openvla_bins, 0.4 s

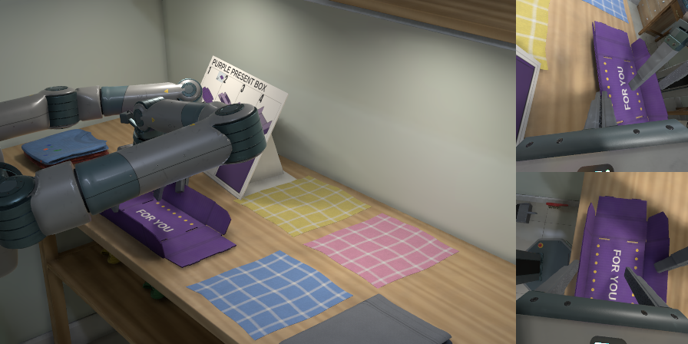R -295 68 2039, -23 77 60, 80 -21 57, 108. L -195 42 2147, -5 96 -29, -69 -24 -68, 2. Base. Camera 1754, -3 -91 -41

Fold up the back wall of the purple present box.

137 135 94 125 129 121 183 124 126 124 146 138 106 0 128 128 128
